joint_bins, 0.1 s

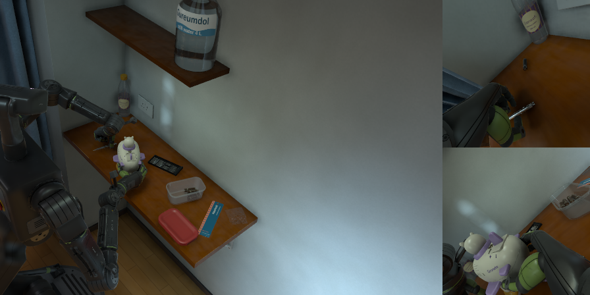R joints 10 23 -44 123 -23 -39 132, 460 17 80, 45 88 -11, 89 -46 -3, 73, tips 16 3 125, 21 92 126, 5 90 125, -12 85 121, -28 104 102. L joints 92 34 -108 94 70 -104 144, 497 253 16, -2 0 -100, -10 -99 0, 11, tips 17 -29 106, 18 -65 108, 6 -44 75, -10 -40 66, -21 -39 60. Torso joints 354. Base. Camera -286 -1063 1271, 61 49 -62, 71 -69 14

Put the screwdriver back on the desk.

128 128 128 128 128 128 128 154 128 128 128 128 128 128 128 128 128 128 128 128 128 128 128 126 128 127 127 126 130 128 28 128 128 128 128 128 128 128 128 128 128 128 128 128 128 128 128 128 128 128
